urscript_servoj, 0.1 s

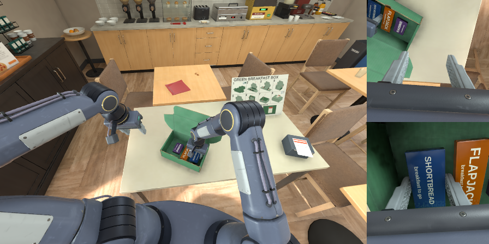R joints -30 66 -12 91 -14 33 52, 464 -3 19, 0 0 -100, 27 96 0, 51. L joints -63 -16 -48 117 -34 66 32, 359 255 336, 26 -7 -96, -12 99 -11, 58. Torso joints 570. Base. Camera 49 14 781, 66 10 -75, 15 -99 0
servoj([-0.5212, 1.1446, -0.2053, 1.5911, -0.2442, 0.5708, 0.9080]) # right
rq_move(136) # right
servoj([-1.0988, -0.2851, -0.8385, 2.0439, -0.5943, 1.1564, 0.5539]) # left
rq_move(120) # left
set_torso([0.570])
set_base([0.000, 0.000, 0.0000])

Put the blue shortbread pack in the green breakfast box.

servoj([-0.5216, 1.1411, -0.2051, 1.5917, -0.2440, 0.5733, 0.9072]) # right
rq_move(102) # right
servoj([-1.1342, -0.0655, -1.1217, 1.8345, -0.2296, 1.1825, 0.3742]) # left
rq_move(69) # left
set_base([0.000, 0.000, 0.0005])
